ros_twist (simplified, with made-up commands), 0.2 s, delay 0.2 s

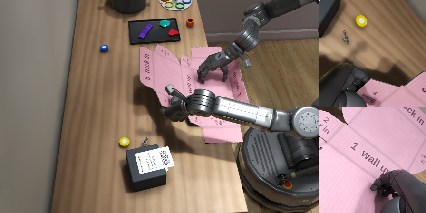R 493 -36 817, 1 1 -100, 100 -3 1, 71, tips 14 3 124, 21 89 125, 3 91 125, -12 91 122, -28 92 108. L 694 131 906, 7 -92 -40, -57 -36 74, 32, tips 15 -23 125, 21 -70 125, 4 -70 125, -13 -71 122, -28 -73 109. Base. Camera 783 905 1836, -5 -62 -78, -100 7 0

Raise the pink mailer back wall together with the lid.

right_twist: {linear: {x: 0.009, y: -0.002, z: 0.081}, angular: {x: 0.00, y: 0.00, z: 0.00}}
right_gripper: {position: 0.070}
right_thumb: {thumb_x: 0.000, thumb_y: 0.000, thumb_z: 0.000}
right_index: {index_x: 0.000, index_y: 0.000, index_z: 0.000}
right_middle: {middle_x: 0.000, middle_y: 0.000, middle_z: 0.000}
right_ring: {ring_x: 0.000, ring_y: 0.000, ring_z: 0.000}
right_little: {little_x: 0.000, little_y: 0.000, little_z: 0.000}
left_twist: {linear: {x: 0.016, y: 0.002, z: -0.015}, angular: {x: 0.01, y: 0.10, z: 0.14}}
left_gripper: {position: 0.032}
left_thumb: {thumb_x: 0.000, thumb_y: 0.000, thumb_z: 0.000}
left_index: {index_x: 0.000, index_y: 0.000, index_z: 0.000}
left_middle: {middle_x: 0.000, middle_y: 0.000, middle_z: 0.000}
left_ring: {ring_x: 0.000, ring_y: 0.000, ring_z: 0.000}
left_little: {little_x: 0.000, little_y: 0.000, little_z: 0.000}
cmd_vel: {linear: {x: 0.000, y: 0.000}, angular: {z: 0.00}}
